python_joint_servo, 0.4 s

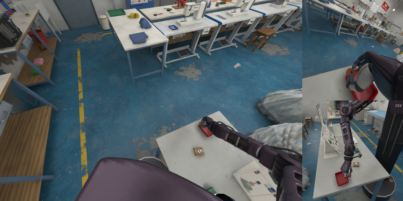R joints 54 43 -105 75 11 -23 102, 513 -202 75, 1 22 -97, 100 -7 0, 11, tips 12 22 91, 14 54 93, 5 38 53, -9 36 47, -18 35 43. Torso joints 870. Base. Camera 117 24 780, 52 21 -82, 37 -93 0
arm.servo_j([0.941, 0.757, -1.825, 1.315, 0.190, -0.394, 1.782])
arm.gripper.move(0.011)
arm.move_thumb(0.012, 0.022, 0.091)
arm.move_index(0.014, 0.054, 0.093)
arm.move_middle(0.005, 0.038, 0.053)
arm.move_ring(-0.009, 0.036, 0.047)
arm.move_little(-0.018, 0.035, 0.043)
torso.move(0.870)
base.move(0.000, 0.000, 0.000)

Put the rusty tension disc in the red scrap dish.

arm.servo_j([0.860, 0.724, -1.755, 1.062, 0.205, -0.273, 1.811])
arm.gripper.move(0.000)
arm.move_thumb(0.014, 0.031, 0.086)
arm.move_index(0.017, 0.042, 0.087)
arm.move_middle(0.005, 0.037, 0.054)
